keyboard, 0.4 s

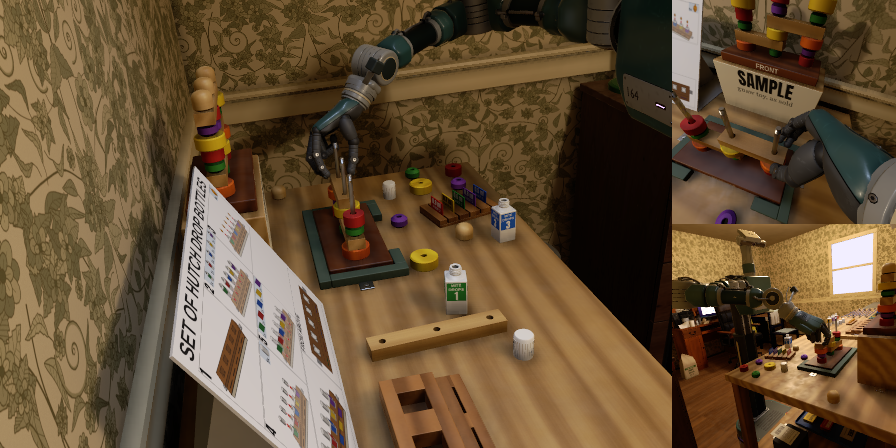R -44 460 1127, 5 89 -45, -99 -2 -15, 32, tips 15 21 125, 24 68 126, 6 68 125, -10 43 56, -22 42 51. Base. Camera 572, -5 45 89, 100 10 0

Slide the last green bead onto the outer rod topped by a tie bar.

> d16 r13 w31 i1 q2 z12 thumb 0 -1 0 index 0 4 0 middle 0 4 0 ring 0 -2 6 little 0 -1 6
